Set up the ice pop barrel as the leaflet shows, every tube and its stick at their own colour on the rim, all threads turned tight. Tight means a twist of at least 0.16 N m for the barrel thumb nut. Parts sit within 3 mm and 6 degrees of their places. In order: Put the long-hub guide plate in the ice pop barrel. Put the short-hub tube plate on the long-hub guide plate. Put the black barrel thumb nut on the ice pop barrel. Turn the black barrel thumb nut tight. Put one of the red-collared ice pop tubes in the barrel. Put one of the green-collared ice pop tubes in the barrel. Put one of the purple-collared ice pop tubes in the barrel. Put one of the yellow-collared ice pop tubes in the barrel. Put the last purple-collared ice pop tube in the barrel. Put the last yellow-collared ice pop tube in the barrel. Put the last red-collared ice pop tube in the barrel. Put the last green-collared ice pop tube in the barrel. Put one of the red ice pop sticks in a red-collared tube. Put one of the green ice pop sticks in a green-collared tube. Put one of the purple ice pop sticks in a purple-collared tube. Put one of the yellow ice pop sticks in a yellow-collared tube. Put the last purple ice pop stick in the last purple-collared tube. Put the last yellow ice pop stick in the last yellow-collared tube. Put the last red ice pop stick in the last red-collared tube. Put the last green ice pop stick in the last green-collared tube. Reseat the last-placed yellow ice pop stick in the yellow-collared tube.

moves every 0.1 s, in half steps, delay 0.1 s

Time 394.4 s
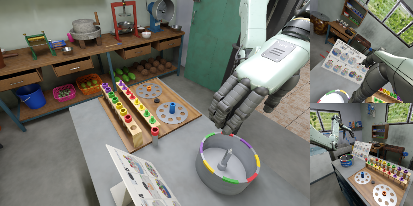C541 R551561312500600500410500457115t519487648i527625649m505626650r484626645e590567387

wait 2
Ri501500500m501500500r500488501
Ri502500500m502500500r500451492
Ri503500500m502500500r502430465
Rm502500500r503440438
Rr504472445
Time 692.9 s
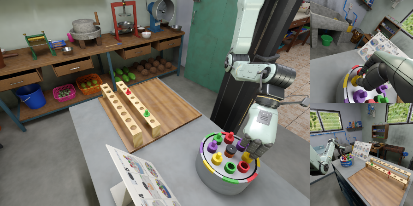C541 R583619326501600495447496415000t519543648i521570650m508554576r487552567e604592437

hold
Rt501507498i501493498
R500504500500502500500t500502499i500498499
R500504500500504500500t500499500i500501500
hold
Rt500499500i500501500
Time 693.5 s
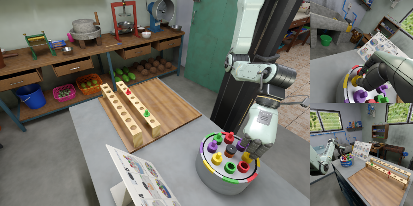C541 R583619326501600495446496416001t519542648i521571650m508554576r487552567e604592437

Rt500499500i500501500
Rt500497500i499503500
Rt500493500i499507500m500499503r500498503
Rt501491500i499508500m500499504r500497507
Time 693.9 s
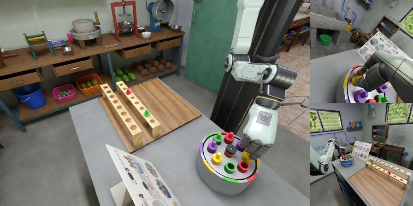C541 R583620326501600495446496416004t519541648i521572650m508554576r487552567e604592438

R500498500m500499509r500497508
R500484502t500496500m500499505r500498508
R498464504
R491438509m499500503r500500504
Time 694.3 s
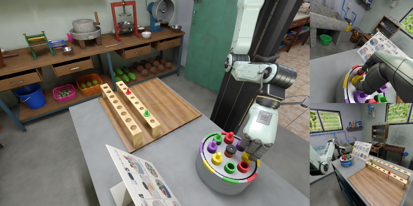C541 R583618326501600495446496416015t520532648i520580650m509553584r487548576e604592437

R477424520502500500500
R453444542
R430478561m500500503
R419500570
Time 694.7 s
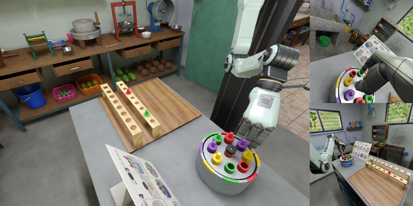C541 R578605331501600495446496416016t519531648i520581650m508552586r487548580e602591436

R415506573502502500500m500500503
R417508570
R419510568
R421510568
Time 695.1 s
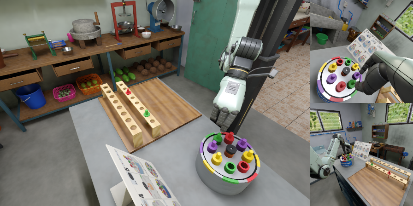C541 R560605347501600495445497416016t519531648i520581650m508552589r487548580e599594446

R419510570
R419510570504502502500
R419508570
R419508568
